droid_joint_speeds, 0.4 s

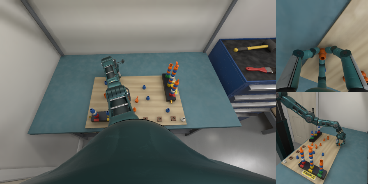R joints -15 48 40 -10 -48 -165, 669 146 26, 1 0 -100, -100 -7 -1, 19, tips 0 -16 152, 16 9 151, -15 9 151. Torso joints 720. Base. Camera 97 -4 750, 51 -3 -86, -5 -100 0

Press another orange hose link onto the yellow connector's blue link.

[-0.03, -0.24, 0.71, 0.00, -0.48, 0.01, 0.97, 0.000, 0.007, -0.005, -0.009, -0.006, -0.007, 0.009, -0.005, -0.009, 0.000, 0.000, 0.000, 0.000]
